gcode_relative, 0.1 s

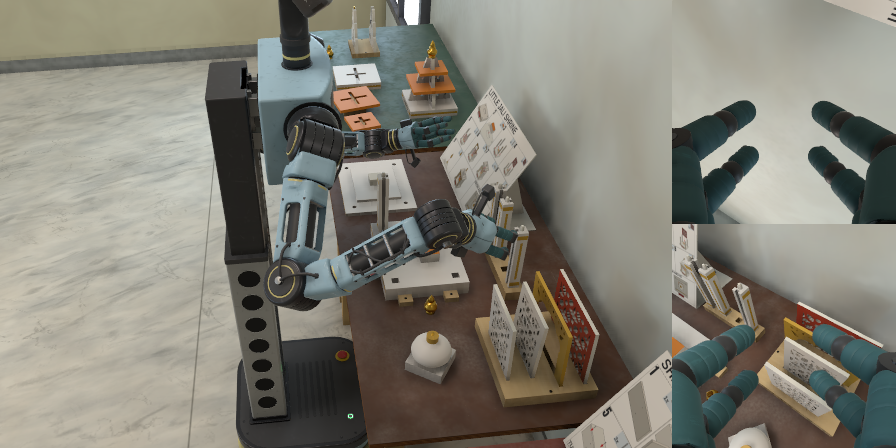R 411 -384 367, 67 48 -57, 58 -82 0, 38, tips 19 -27 131, 19 27 131, -19 27 131, -19 -27 131. L 452 199 273, 87 -34 36, 43 88 -20, 37, tips 19 26 131, 19 -27 131, -19 -27 131, -19 26 131. Base. Camera 24 -1365 1198, 6 79 -62, 99 -10 -3

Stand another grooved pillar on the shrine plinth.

T1 G91 G1 X0.0 Y0.0 Z0.0 A0.0 B0.0 C0.0 S37.5
T2 G91 G1 X5.1 Y-2.2 Z-2.0 A-3.1 B2.8 C-0.1 S36.7
